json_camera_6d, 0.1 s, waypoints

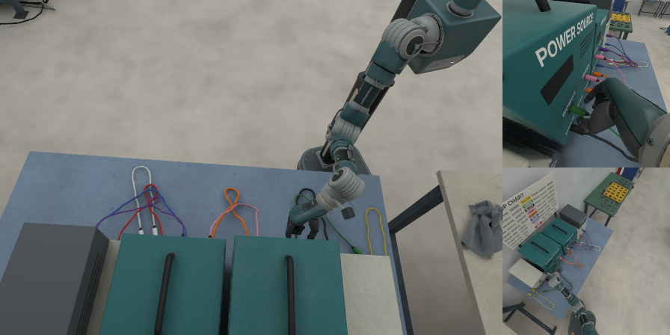R 140 217 956, -8 88 47, -100 -6 -6, 18, tips 15 24 124, 15 70 125, 6 43 73, -10 41 63, -21 39 59. Base. Camera 1108, 8 -48 -87
{"arm": {"position": [0.140, 0.217, 0.956], "rotation": [0.021, 0.469, -0.883, -0.997, -0.058, -0.055], "gripper": 0.018, "thumb": [0.015, 0.024, 0.124], "index": [0.015, 0.070, 0.125], "middle": [0.006, 0.043, 0.073], "ring": [-0.010, 0.041, 0.063], "little": [-0.021, 0.039, 0.059]}, "base": [0.000, 0.000, 0.000]}

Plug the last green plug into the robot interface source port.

{"arm": {"position": [0.140, 0.200, 0.952], "rotation": [0.021, 0.470, -0.883, -0.997, -0.058, -0.054], "gripper": 0.018, "thumb": [0.015, 0.024, 0.124], "index": [0.015, 0.070, 0.125], "middle": [0.006, 0.044, 0.073], "ring": [-0.010, 0.041, 0.065], "little": [-0.021, 0.039, 0.059]}, "base": [0.000, 0.000, 0.001]}
